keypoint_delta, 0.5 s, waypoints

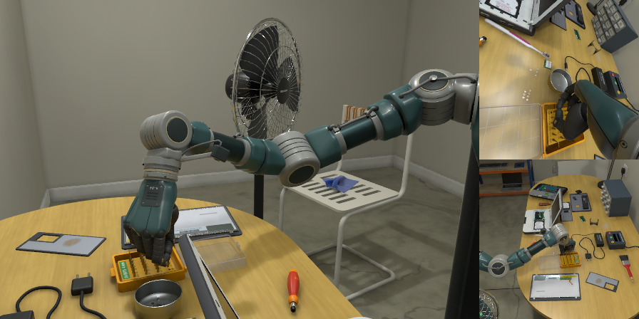R -128 379 659, 3 99 15, -20 16 -97, 0, tips 17 38 107, 20 52 108, 6 45 63, -10 42 56, -22 41 51. Camera 413, 0 29 96, 100 0 0

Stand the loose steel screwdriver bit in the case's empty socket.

R503508500496499504496499504t502510495i501490494m500500500r500500500l500500501
